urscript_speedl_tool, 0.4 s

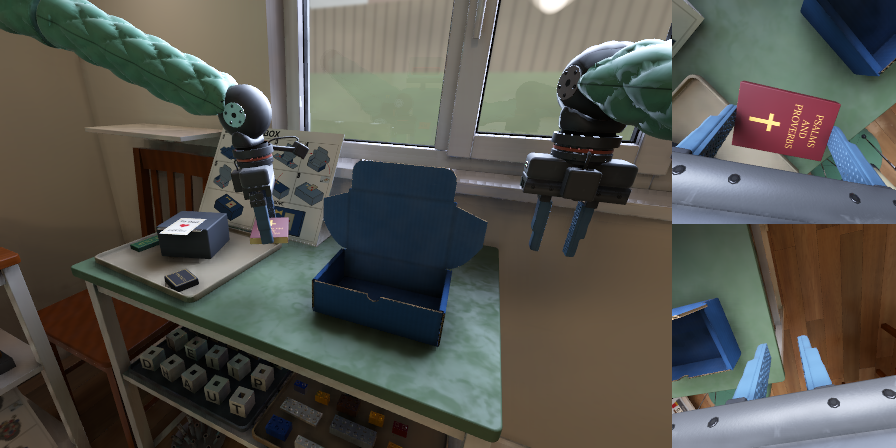R 312 190 411, -1 100 0, 92 1 -39, 32. L -125 238 575, 13 99 2, 13 0 -99, 99. Base. Camera 1121, 1 37 93, 100 -2 0

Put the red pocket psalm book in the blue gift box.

speedl(in_tool([0.000, 0.000, 0.000, 0.00, 0.00, 0.00]), a=5) # right
rq_move(182) # right
speedl(in_tool([0.152, 0.087, 0.022, 0.09, 0.00, -0.71]), a=5) # left
rq_move(56) # left
set_base([0.000, 0.000, 0.000])
